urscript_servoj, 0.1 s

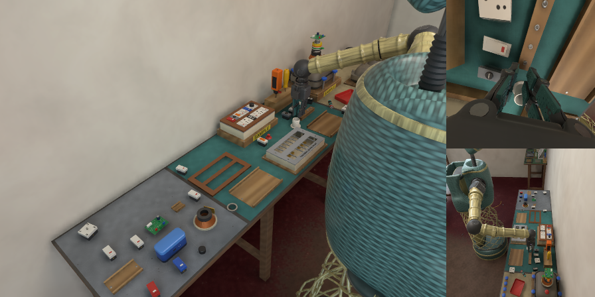R joints 122 90 36 98 -94 -69 -70, 551 -722 54, 0 0 -100, -98 17 0, 19. Torso joints 718. Camera 63 655 933, 46 -65 -61, -84 -54 -6
servoj([2.1286, 1.5676, 0.6334, 1.7190, -1.6424, -1.1979, -1.2282])
rq_move(213)
set_torso([0.718])

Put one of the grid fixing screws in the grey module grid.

servoj([2.1177, 1.5630, 0.6224, 1.7101, -1.6373, -1.1755, -1.2336])
rq_move(212)
